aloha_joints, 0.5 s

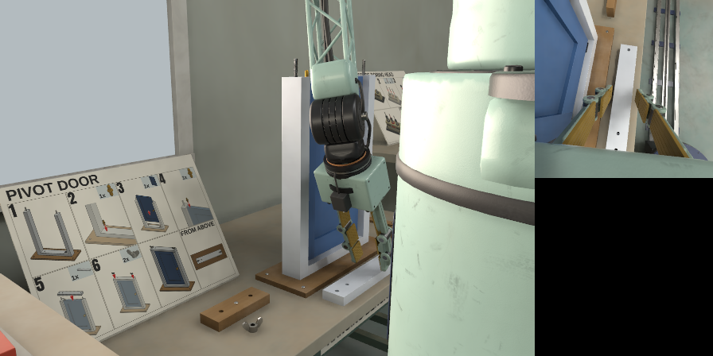R joints 39 68 129 32 -38 22, 436 -466 59, 0 -42 -91, -100 0 0, 59. Torso joints 222. Base. Camera -28 397 455, 64 -73 -23, -75 -66 -1
[0.673, 1.194, 2.257, 0.560, -0.668, 0.393, 0.33, 0.222, 0.000, 0.000, 0.000]

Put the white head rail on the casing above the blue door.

[0.672, 1.239, 2.231, 0.546, -0.686, 0.410, 0.33, 0.222, 0.000, 0.000, 0.000]
